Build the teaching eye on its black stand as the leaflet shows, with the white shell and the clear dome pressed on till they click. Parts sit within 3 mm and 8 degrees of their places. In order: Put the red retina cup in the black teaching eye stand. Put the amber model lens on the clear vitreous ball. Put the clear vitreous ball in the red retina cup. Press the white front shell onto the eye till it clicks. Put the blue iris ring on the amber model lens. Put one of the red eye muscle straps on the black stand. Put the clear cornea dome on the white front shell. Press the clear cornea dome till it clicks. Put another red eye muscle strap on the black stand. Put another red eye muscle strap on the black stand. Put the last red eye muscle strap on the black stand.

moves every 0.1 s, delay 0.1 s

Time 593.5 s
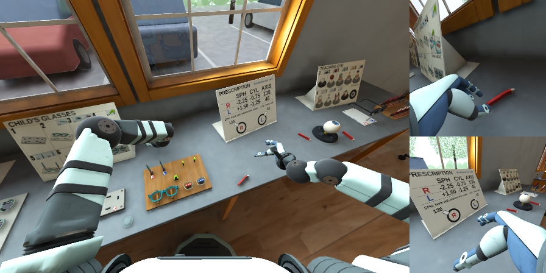C548 R568621341448568551571500571081t513490603i520588605m505589605r492534556e627570257 L435649374507589545599500484012t513478605i513444606m505464562r492466555e436560308 E500549

L502512513
L501511507
L500510502
L499506499
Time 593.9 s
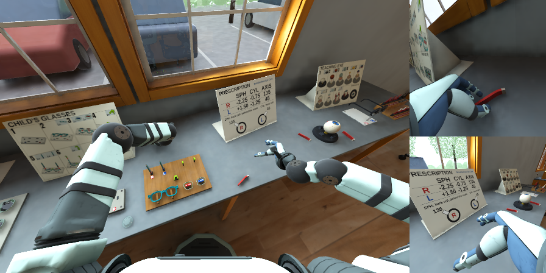C548 R567621341448568551571500571081t513490603i520588605m505589605r492534556e627570256 L436655379507589545599500484012t513478605i513444606m505464562r492466555e441567309 E500549

hold
hold
Lt500497500i500503500
Lt499494500i500506500
Lt499494500i500506500
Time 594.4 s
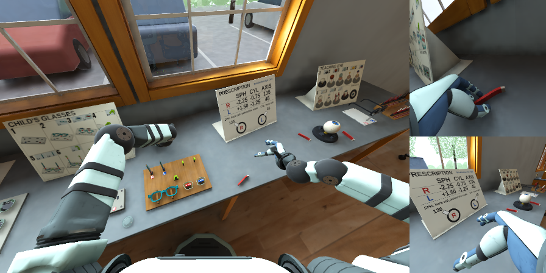C548 R567621341448568551571500571081t513490603i520588605m505589605r492534556e627570256 L436656379507589545599500484010t513477605i513445606m505464562r492466555e441568309 E500549

Lt499494500i500507500
Lt500494500i501507500
Lt500494499i501507499
Lt500493499i501506499
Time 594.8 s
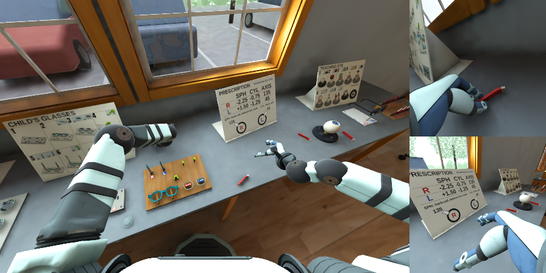C548 R567621341448568551571500571081t513490603i520588605m505589605r492534556e627570256 L436656379507589545599500484000t513470605i514453606m505464562r492466555e441568309 E500549

Lt500497499i500503499
Lt500494498i501507498m500500499r500500499
Lt501492497i502509497m500500497r500500497
Li502509497
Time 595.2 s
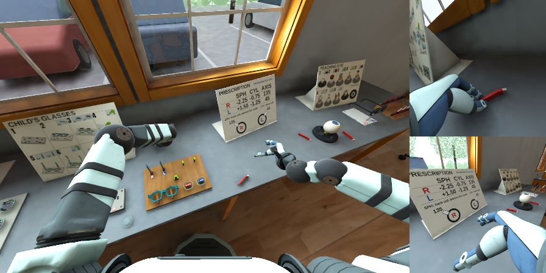C548 R567621341448568551570500571081t513490603i520588605m505589605r492534556e627570256 L436656379507589545599500484000t513468605i514455606m505464562r492466555e441568309 E500549

Lm500500497
Lm500500497r500500498
Lr500500498
hold
L499498499m500500498r500500498
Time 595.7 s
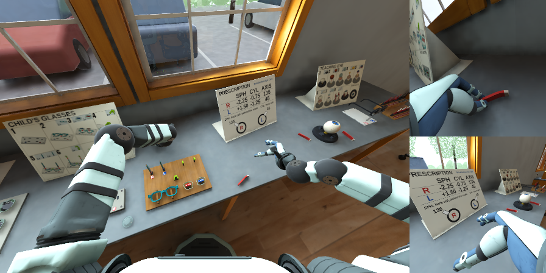C548 R567621341448568551570500571081t513490603i520588605m505589605r492534556e627570256 L436656379507589545599500484000t513468604i515455606m505464557r492466551e441568309 E500549

L499490499
L499481497
L498473490502504499500m500499498r500499499
L498468482504508498500e469467490
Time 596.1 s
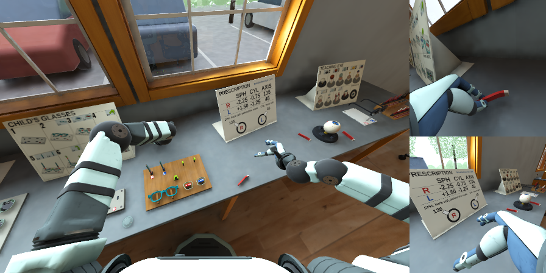C548 R567621341448568551570500571081t513490603i520588605m505589605r492534556e627570256 L436651378508589545599500483000t513468604i515455606m505463555r492466549e441565309 E500549

L498465474506511497500
L498463470507514496500
L498462468507515496500
L498462468507515496500
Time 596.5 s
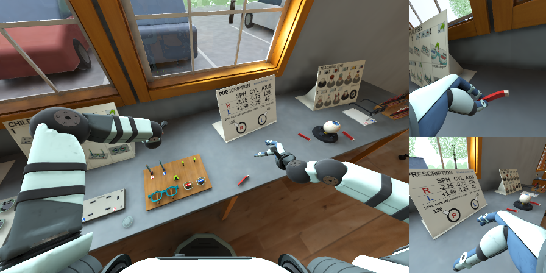C548 R567621341448568551570500571081t513490603i520588605m505589605r492534556e627570256 L436635368520584551594498466000t513468604i515455606m505463554r492465549e425549302 E500549

L499464468507514496500
L499464468507514496500
L499463468507515496500t502492498r500499499e450492450
L498463468507515496500e447503443
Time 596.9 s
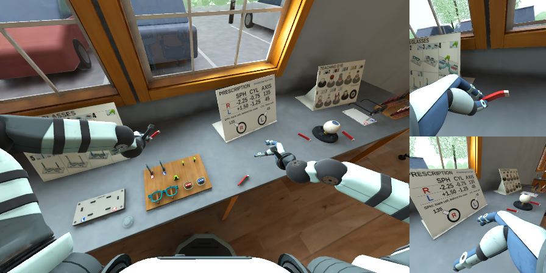C548 R567621341448568551570500571081t513490603i520588605m505589605r492534556e627570256 L436619355536577553585498447000t513468604i515455606m505463554r492465549e407538287 E500549

L498463469507515496500e449515439
L499465471506514496500
L501479482504509497500
L501492493
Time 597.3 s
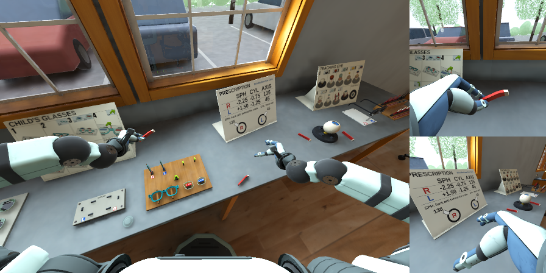C548 R568621342448568551570500571081t513490603i520588605m505589605r492534556e627570257 L437604344551569552572499431000t513468605i515455606m505463554r492464548e386543262 E500549

L501500500
hold
B499500501
B494504510
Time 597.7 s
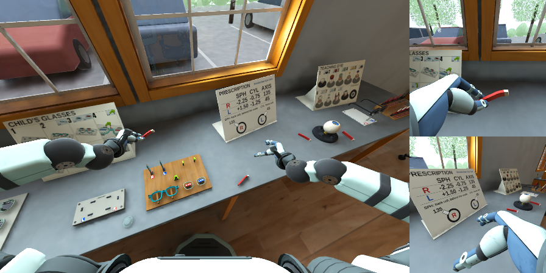C548 R567621341448569551570501571081t513490603i520588605m505589605r492534556e627570257 L437604343552569551571499430000t513468605i515455606m505463554r492464548e383545258 E500549

B483512525
B470520542
B460526556
B455529564
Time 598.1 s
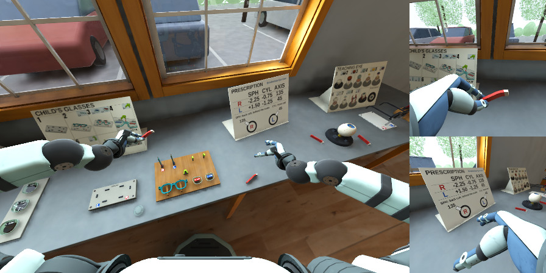C549 R567622340448568551570501571081t513490603i520588605m505589605r492534556e628570254 L436604342551569551571499430000t513468605i515455606m505463554r492464548e384545260 E500549

Lt503492497 B452530568
B455528564
B461525556
B471519542
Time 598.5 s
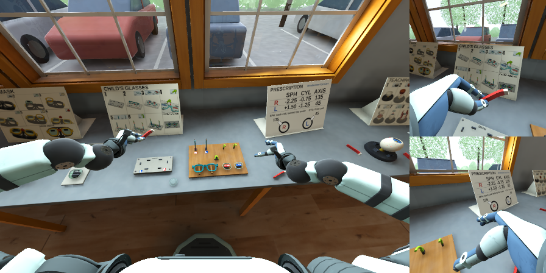C548 R568621342448569551571500571081t513490603i520588605m505589605r492534556e631570257 L437604343552568552571499430000t514468605i515455606m505463554r492464548e387545263 E500549

B483511526
hold
hold
hold
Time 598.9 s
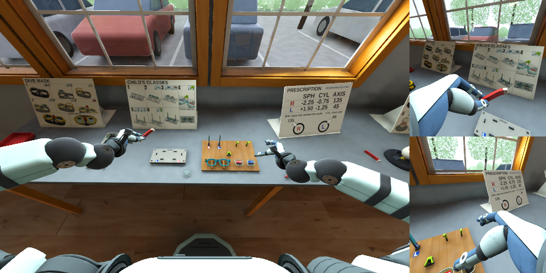C548 R568621342448569551571500571081t513490603i520588605m505589605r492534556e628570258 L438604344552568552571499430000t514468604i515455606m505463554r492464548e385545260 E500549

hold
hold
hold
hold
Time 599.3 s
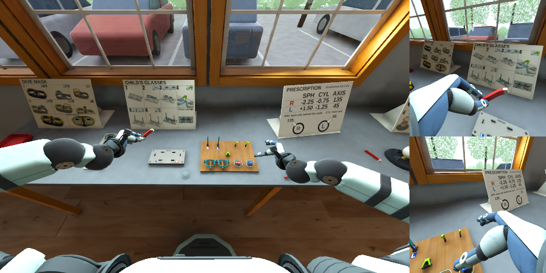C548 R568621341448568551570500571081t513490603i520588605m505589605r492534556e627570257 L437604343552568552571499430000t514468604i515455606m505463554r492464548e384545258 E500549

hold
hold
hold
hold
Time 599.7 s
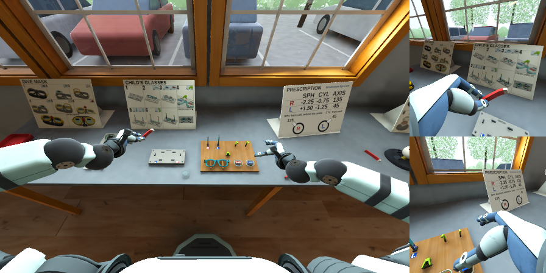C548 R568621341448568551571500571081t513490603i520588605m505589605r492534556e627570257 L437604343551569551571499430000t514468604i515455606m505463554r492464548e384545258 E500549

Ri499500500m500497500
Ri497501500m499482497
Ri494501499m499460484
Ri494500499m500454465
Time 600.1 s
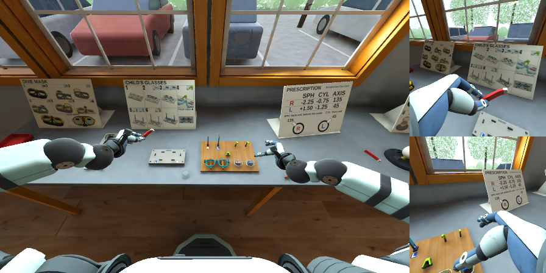C548 R568621341448568551571500571080t513490603i518588604m505577604r492534556e627570257 L437604343552568552571499430000t514468604i515455606m505463554r492464548e384545258 E500549

Rm501468462
hold
hold
Rm500499496
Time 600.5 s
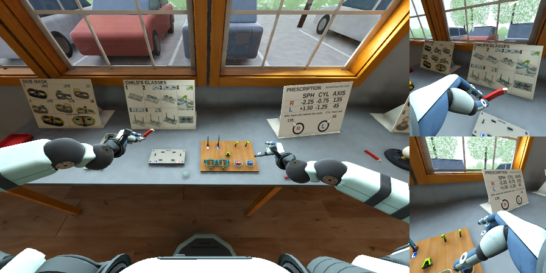C548 R568621341448568551571500571059t513490603i513585605m505537565r492534556e627570257 L437604343552568552571499430000t514468604i515455606m505463554r492464548e384545258 E500549

Rm500500498
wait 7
Lt501493498
hold
hold
hold
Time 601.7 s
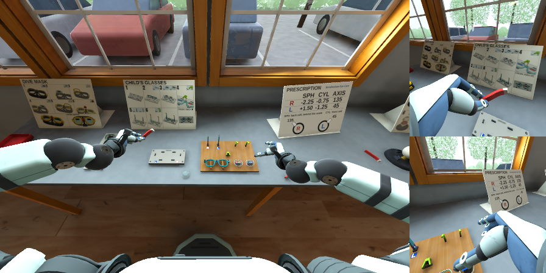C548 R568621341448568551570500571059t513490603i513585605m505537562r492534556e627570257 L437604343552569552571499430000t514468605i515455606m505463554r492464548e384545258 E500549

R485487510500499496500t499507501i499497500
R470475519499497493500t499511501i499493500
R460470522500497491500t500513501i500491500
R455474517500497491500t500512500i500492499
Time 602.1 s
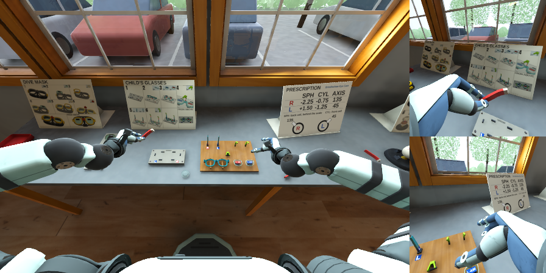C548 R561617346450571550569497573051t513496604i512581606m505537562r492534556e622565268 L437604343551569552571500430000t514469605i515455606m505463554r492464548e383545259 E500549

R451482506500496493500t500504500i500498499
R449490496500496496500t500504500i500497500e447467543
R449496489501496498500t500503500i500497500e438460535
R449499487501496500500t500508500i500492500m500500498r500500498e431458526
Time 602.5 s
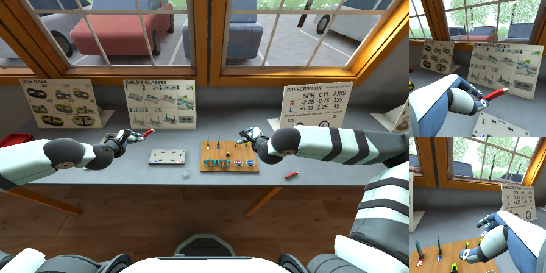C548 R542609349454576547564491577038t513505605i513574605m505537562r492534556e603550290 L437604343552569551571499430000t514469605i515455606m505463554r492464548e384545258 E500549

R450501487500497502500t500501500i500498500m500499500r499500500e428462517
R450504486500498503500t500502500i500497500m500499500e425468510
R453513484500498503500t500497500i500502500m500500501r500500501e423477505
R458522481500498504500t500498500i500502500e421489501
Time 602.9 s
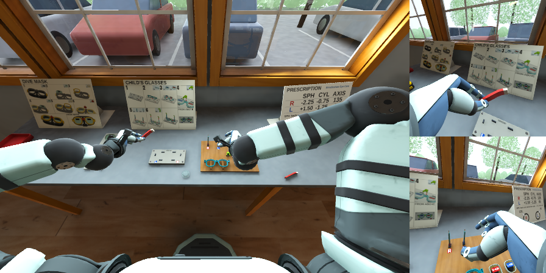C548 R521609344451574546560491579031t513509605i513569605m505536562r491534555e572534298 L437604343552568552571499430000t514469605i515455606m505463554r492464548e384545258 E500549

R465531479499499504500e423503499
R471537479499500503500e430518500
R474541479499501503500e438531501
R475541479499501504500e449540502
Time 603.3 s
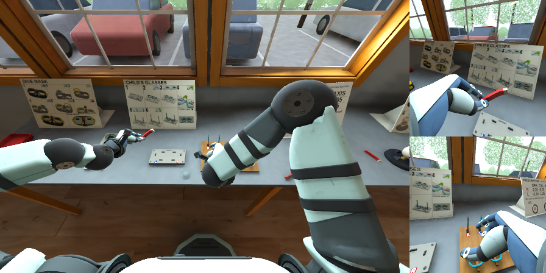C548 R505621337447572545559494580034t513508605i513571605m505536562r492534555e540534298 L437604343552568552571499430000t514469605i515455606m505463554r492464548e384545258 E500549

R474541478500500504500e463551507
R479533482500500503500e478548508
R490517490e491526504
hold
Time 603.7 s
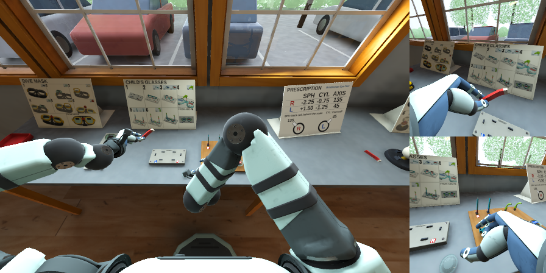C548 R494638329444570544560497580034t513507605i513571605m505536562r492534555e524552300 L437604343552568552571499430000t514469605i515455606m505463554r492464548e385545258 E500549

hold
hold
hold
hold
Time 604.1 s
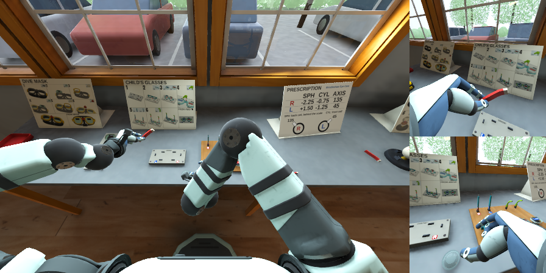C548 R493639329443570544560498580034t513507605i513571605m505536562r492534555e523554300 L437604343552568552571499430000t514469605i515455606m505463554r492464548e384545258 E500549

hold
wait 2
R500502499496495503500
R500505499492489505500
R500505499491487507500
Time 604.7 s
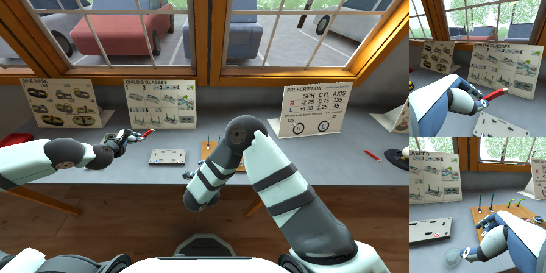C548 R493640329440570539556502583034t513507605i513571605m505537562r492534555e526554302 L437604343552568552571499430000t514469605i515455606m505463554r492464548e385545258 E500549

R499504498491486508500
R497505496493487509500
R495505495497489510500e540501505
R494506494501493510500e524510505
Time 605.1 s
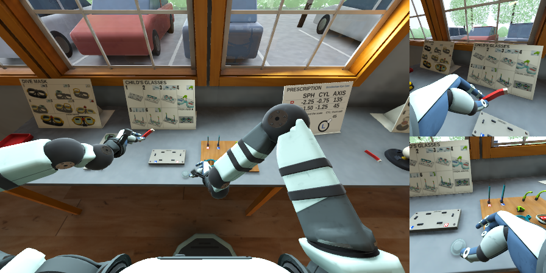C548 R491643327427565520539517590034t513507605i513571605m505537562r492534555e547550306 L437604343552569551571499430000t514469605i515455606m505463554r492464548e384545258 E500549

R494507494504498509500e512519506
R494507493505504505500e515537508
R493506492506509500500e526565507
R492503492505510497500e533588500
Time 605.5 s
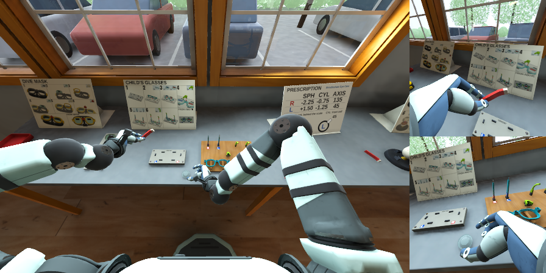C548 R489645325422557523538515591034t513507605i513571605m505537562r492534555e556559309 L437604343552568551571499430000t514469605i515455606m505463554r492464548e384545258 E500549

R497501496504509495500e532595487
R500501499503508494500e522589474
R499503499502509493500
R498504498502511491500
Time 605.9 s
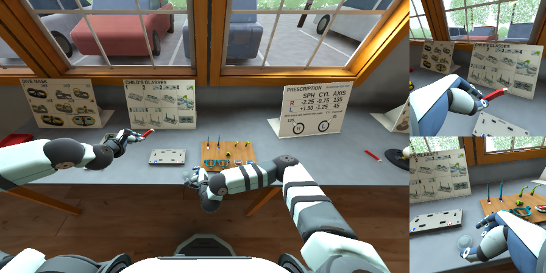C548 R487647324430562536550507586034t513507605i513571605m505537562r492534555e569597304 L437604343552569551571499430000t514469605i515455606m505463554r492464548e384545258 E500549

R498505496502511491500
hold
R499499498
hold
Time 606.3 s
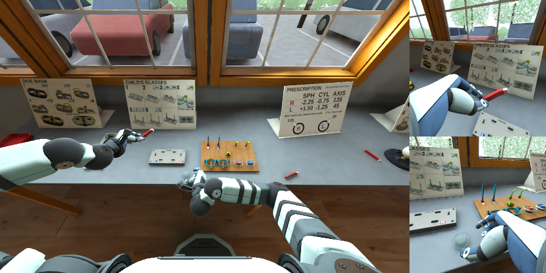C548 R487649324442568544560500580034t513507605i513571605m505537562r492534555e566621291 L437604343552568552571499430000t514469605i515455606m505463554r492464548e384545258 E500549

hold
R494504503
R487509508499500500500
R485511510
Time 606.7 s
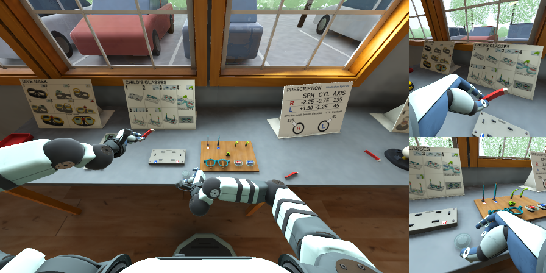C548 R485650325441568544560500580034t513507605i513571605m505537562r492534555e564619292 L437604343552568552571499430000t514469605i515455606m505463554r492464548e384545258 E500549

R487512509
R493512505
R498511501
R501507499
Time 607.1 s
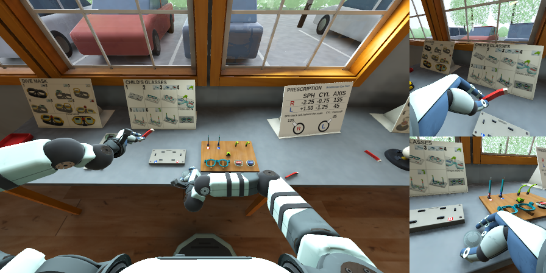C548 R480656328441568544560500580034t513507605i513571605m505537562r492534555e558612298 L437604343552568551571499430000t514469605i515455606m505463554r492464548e385545258 E500549

hold
hold
hold
R501501499t499501500i499499500
R501500499t499506500i499494500m500500499r500500499
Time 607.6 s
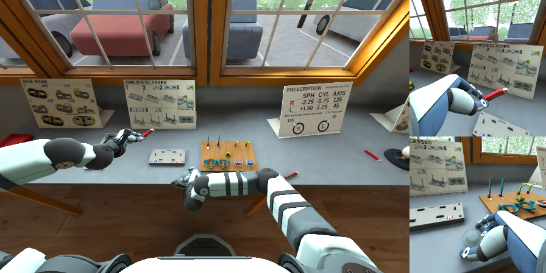C548 R480657329441568544560500580034t514507605i514571605m505537562r492534555e557611299 L437604343552568552571499430000t514469605i515455606m505463554r492464548e384545258 E500549

Rt499507500i499493500m500500497r500500497
hold
Rt500506499i500493499m500500497
Rt500506499i500493499m500500497r500500498
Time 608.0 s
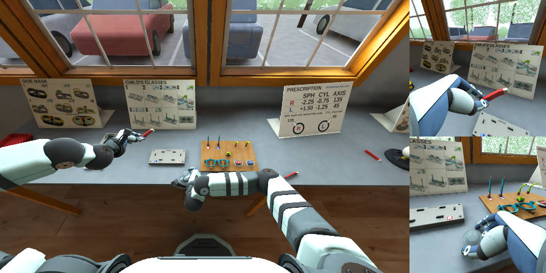C548 R480656329441568544560500580027t513513605i514567606m505537560r492534553e557611299 L437604343552568551571499430000t514469605i515455606m505463554r492464548e384545258 E500549

Rt500506499i500493499r500500498
Rm500500497r500500498
R500499498r500501498
R500490497t500505500i500494500
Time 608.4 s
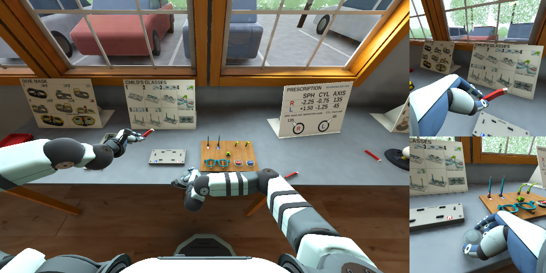C548 R480656329441568544560500580022t513516604i514564605m505537556r492534551e557611299 L437604343552568552571499430000t514469605i515455606m505463554r492464548e384545258 E500549

R501480497t500504500
R508470499500503500500t500503500i500496500
R518466502501506500500m500500501
R533473505501505500500r500500501
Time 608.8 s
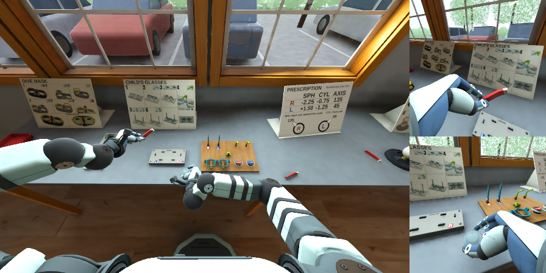C548 R482647328443569545562501578023t513515605i513563606m505537555r492535550e560619293 L437604343552568551571499430000t514469605i515455606m505463554r492464548e384545258 E500549

R545481506501503500500
R551485507
R551486507500502500500
R550486506
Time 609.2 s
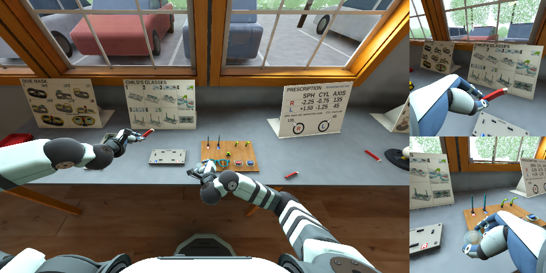C548 R500639331445569547565500576023t513515605i513563606m505537556r492535550e573626284 L437604343552568551571499430000t514469605i515455606m505463554r492464548e384545258 E500549

R550486506501502500500e545494479
R550486506e549487478
R548486506e545488473
R538489505500501500500e531494472
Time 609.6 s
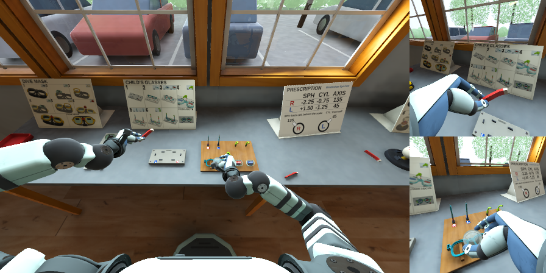C548 R521634334446569549567500574023t513515605i513563606m505537556r492535550e592624274 L437604343552568551571499430000t514469605i515455606m505463554r492464548e384545258 E500549

R528491504e518501474
R523492503501501500500e508507475
R521493502501501500500e505509474
R520493502e502509475
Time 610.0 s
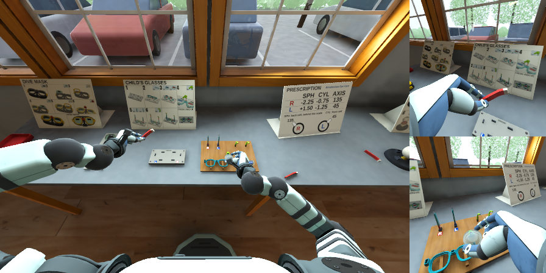C548 R533631336446568549568500573023t513515605i513563606m505537556r492535550e600625262 L437604343552568551571499430000t514469605i515455606m505463554r492464548e384545258 E500549

R519493502501501500500e497509479
R517493503e487514484
R517494503501501499500e477518490
R518495503501502499500t499507499i500494499e468521497
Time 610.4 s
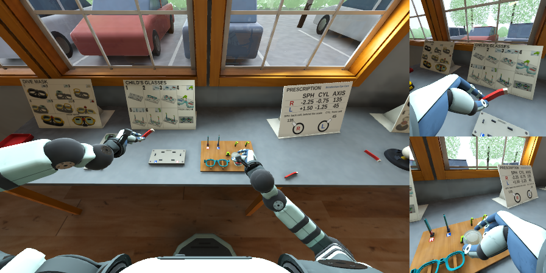C548 R539628337446568549568501573023t513515605i513563606m505537556r492535551e598631252 L437604343552568552571499430000t514469605i515455606m505463554r492464548e384545258 E500549

R519496502e463519505
R518497502500502499500t500508499i500493499r500500499e463514514
R519497502499501499500m500500499e473504524
R517497502i501493499e491497523
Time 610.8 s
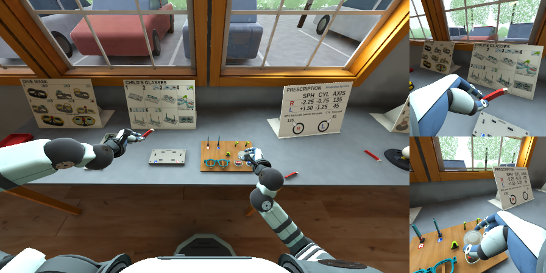C548 R547627338447568551569500572022t512515605i513563605m505537556r492535550e583639252 L437604343552568552571499430000t514469605i515455606m505463554r492464548e384545258 E500549

R510498501r500500499e503495514
Rt501506499i501494499e503497505
Rt501505499i500495499
R500499499500501500500m500500501r500500501
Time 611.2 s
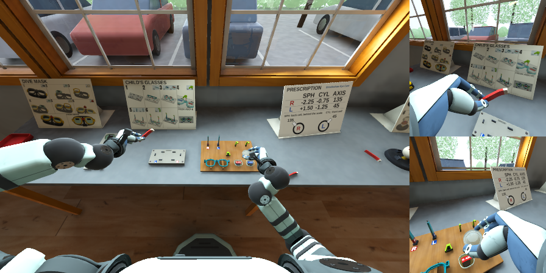C548 R550626339448569550569500572022t512515605i513563605m505537555r492535549e581638258 L437604343552569551571499430000t514469605i515455606m505463554r492464548e384545258 E500549

Re500499501
hold
R500499499
hold
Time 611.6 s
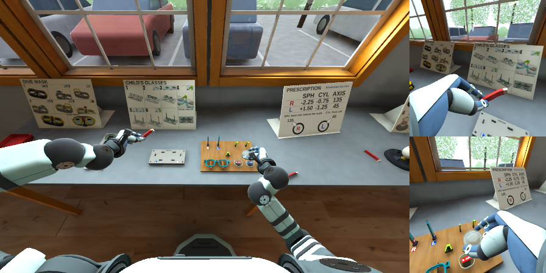C548 R550626339448569551570500571022t513515604i512563605m505537556r492535550e581638258 L437604343552568552571499430000t514469605i515455606m505463554r492464548e384545258 E500549

hold
R488482504506496498500e503498505
R474464509513493496500e515489516
R467457510515492496500e528475528
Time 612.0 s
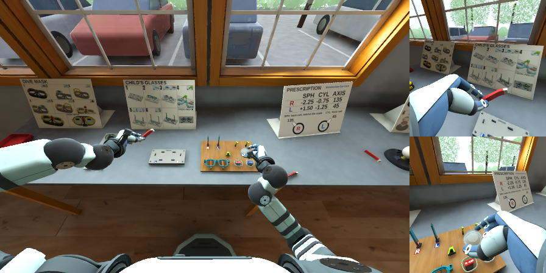C548 R547621340448567552567495574022t513515604i512563605m505537556r492535550e582637259 L437604343552568552571499430000t514469605i515455606m505463554r492464548e384545258 E500549

R466456510516492496500e533464536
R465456509516492496500e532456540
R466459508515491496500t500506499e517461537
R467464505514490495500t500507499i501494499e492494515
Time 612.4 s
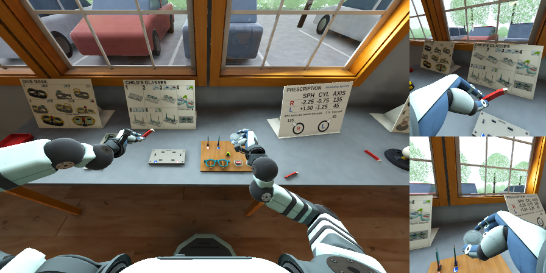C548 R533604346446558561558474577022t513515604i512563605m505537556r492535550e595623273 L437604343552568552571499430000t514469605i515455606m505463554r492464548e384545258 E500549

R468472501513489495500t500508499i501493499m500500499e479520495
R474482497511489495500r500500499e483525483
R481491496508489495500e494516484
R488500495505490495500t500507499e509501490
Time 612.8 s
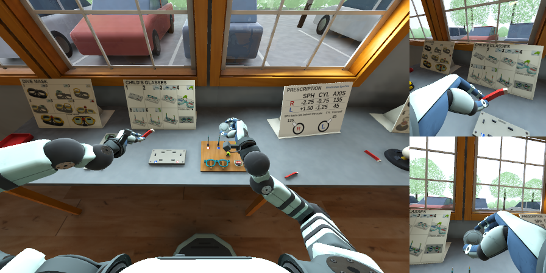C548 R521593347441552562543456579022t512515604i513563605m505537556r492535550e591624274 L437604343552568551571499430000t514469605i515455606m505463554r492464548e384545258 E500549

R501511496500493496500e529482495
R516519498495497497500e544466496
R531526499490500498500e550453494
R540529499487503499500e549447491
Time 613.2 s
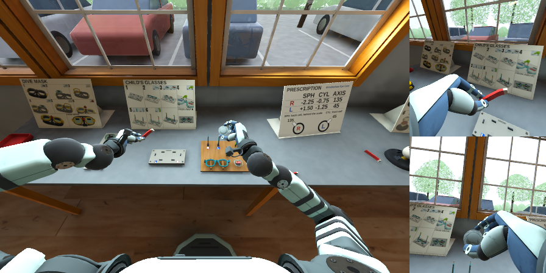C548 R524598346440557556535456583022t512515604i513563605m505537555r492535549e601619271 L437604343552568551571499430000t514469605i515455606m505463554r492464548e384545258 E500549

R543528498487507502500e540449487
R542525496487510505500e532453486
R541521494488512506500t501506499i501494499m500501499e524458486
R542519493488513507500t501507499i501493499m500501500e519462485
